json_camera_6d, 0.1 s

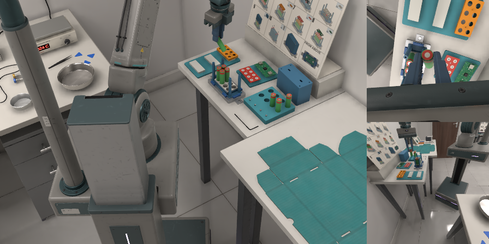R 125 -310 1615, 0 66 75, 67 -56 49, 17. Base. Camera 1899, -6 -71 -70
{"arm": {"position": [0.125, -0.310, 1.615], "rotation": [-0.746, -0.498, 0.443, 0.666, -0.561, 0.492], "gripper": 0.017}, "base": [0.000, 0.000, 0.000]}

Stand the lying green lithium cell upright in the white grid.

{"arm": {"position": [0.137, -0.298, 1.586], "rotation": [-0.711, -0.624, 0.324, 0.693, -0.544, 0.473], "gripper": 0.000}, "base": [0.000, 0.000, 0.000]}
